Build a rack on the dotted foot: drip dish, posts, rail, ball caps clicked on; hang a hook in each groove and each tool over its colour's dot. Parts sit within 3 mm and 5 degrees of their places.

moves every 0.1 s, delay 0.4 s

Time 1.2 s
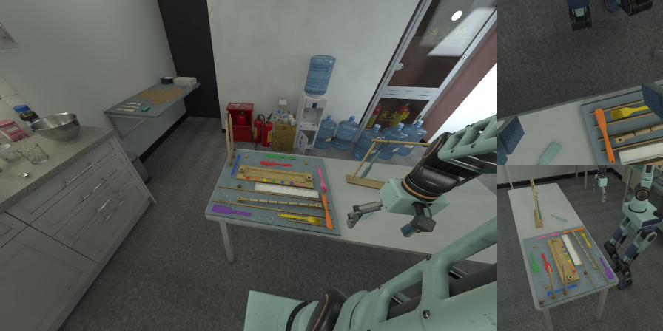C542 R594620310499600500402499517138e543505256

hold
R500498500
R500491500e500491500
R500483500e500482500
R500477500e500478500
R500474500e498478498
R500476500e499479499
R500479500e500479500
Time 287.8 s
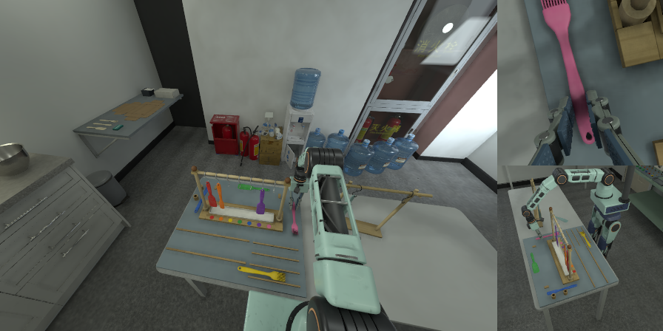C542 R565706387496597475401499514018e554582340

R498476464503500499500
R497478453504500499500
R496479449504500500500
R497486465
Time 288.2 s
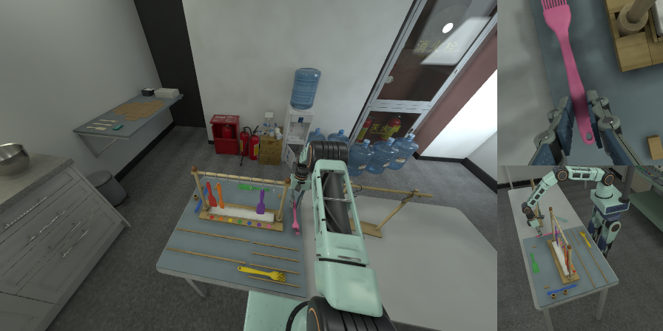C542 R565699385496597476401499514019e554573338

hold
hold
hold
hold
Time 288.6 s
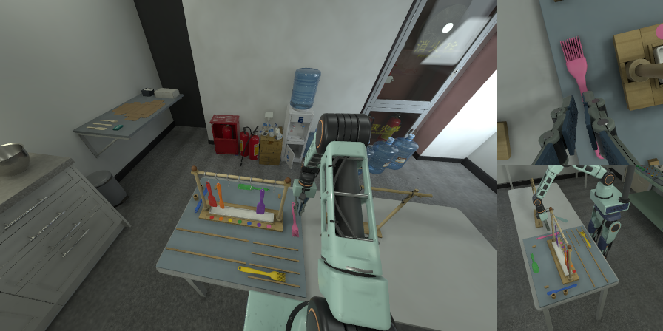C542 R564689366497598483401500514011e552550329

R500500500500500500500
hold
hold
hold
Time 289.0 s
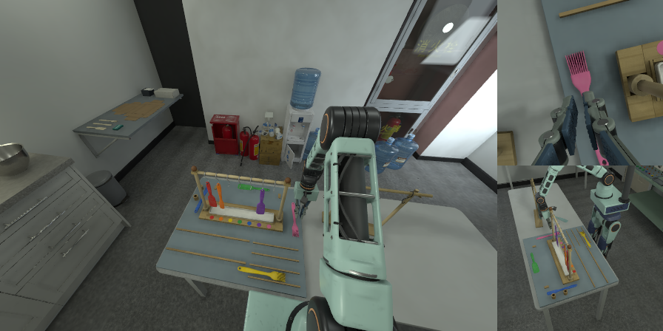C542 R564687363497598482401499514011e552547327

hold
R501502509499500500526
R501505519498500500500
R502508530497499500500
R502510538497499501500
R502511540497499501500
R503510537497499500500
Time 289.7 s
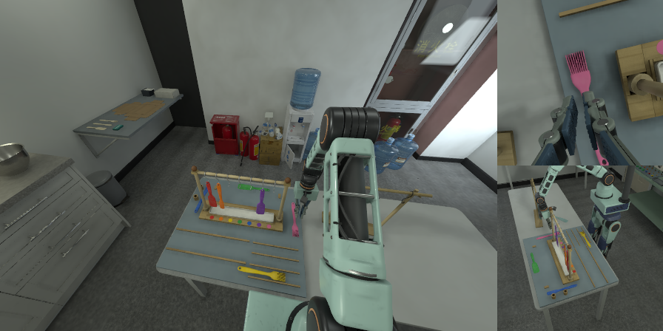C542 R564688365497598482401500514012e552548328

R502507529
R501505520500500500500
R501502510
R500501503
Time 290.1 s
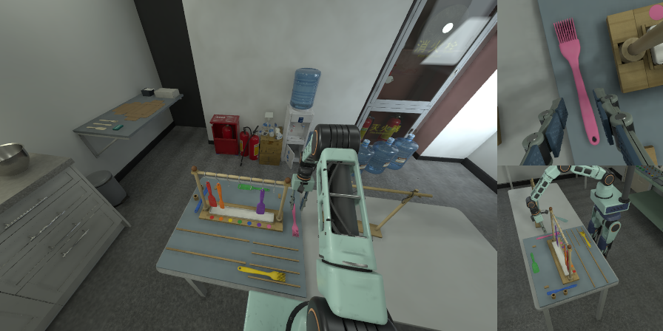C542 R564692380496597476401499513037e552563335

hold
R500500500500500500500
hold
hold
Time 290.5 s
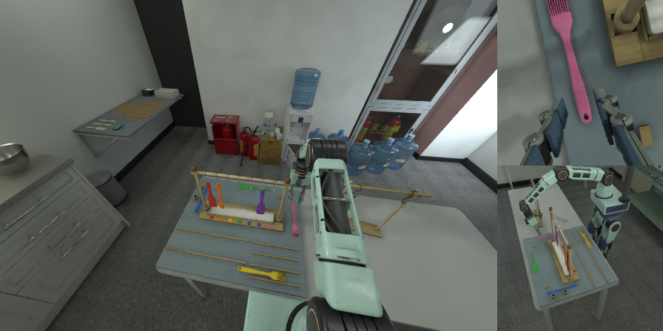C542 R565694389496597474401499512037e553574338

hold
R500509497
R500518495
R500521494500501500500
